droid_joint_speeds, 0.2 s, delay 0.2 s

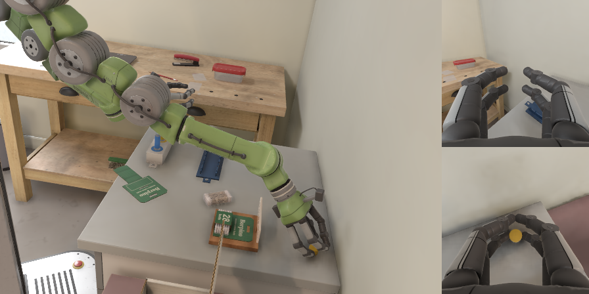R joints 37 31 21 26 147 42 -69, 608 -664 30, 40 -58 -71, -82 -57 0, 0, tips 18 -6 146, 18 7 146, -18 18 146, -18 -18 147. L joints -55 -34 80 28 60 77 -3, 518 -36 173, 99 16 0, 16 -99 0, 25, tips 18 20 146, 18 -21 146, -18 -20 146, -18 21 147. Torso joints 844. Base. Camera 9 -1138 679, 45 74 -50, 88 -46 11

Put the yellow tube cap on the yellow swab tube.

[0.00, -0.46, 0.67, 0.31, 0.04, 0.57, -0.43, 1.00, 0.000, 0.000, 0.000, 0.000, 0.000, 0.000, 0.000, 0.000, 0.000, 0.000, 0.000, 0.000, 0.00, 0.00, 0.00, 0.00, 0.00, 0.00, 0.00, 0.80, 0.000, 0.000, 0.000, 0.000, 0.000, 0.000, 0.000, 0.000, 0.000, 0.000, 0.000, 0.000, 0.000, 0.000, 0.000, 0.00]
